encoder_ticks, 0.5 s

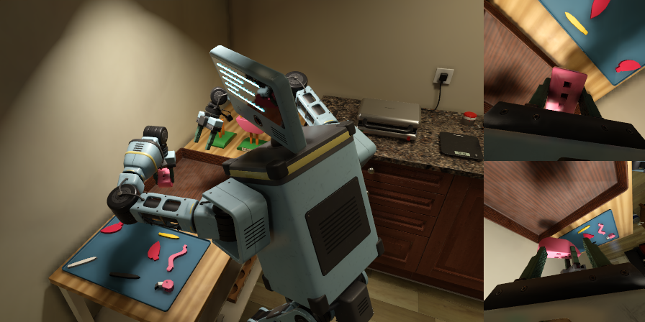R joints 139 21 -107 84 -50 60 143, 542 7 285, 1 49 -87, -100 -1 -1, 70. L joints 108 36 -72 91 84 -103 21, 546 199 193, 0 0 -100, 55 84 0, 50. Torso joints 424. Base. Camera -483 659 1010, 63 -53 -56, -66 -75 -3
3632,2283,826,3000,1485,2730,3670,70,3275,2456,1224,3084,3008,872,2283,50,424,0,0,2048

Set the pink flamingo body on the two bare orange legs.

3631,2284,825,3003,1484,2727,3670,70,3351,2358,1172,3060,3062,883,1882,40,425,0,0,2048
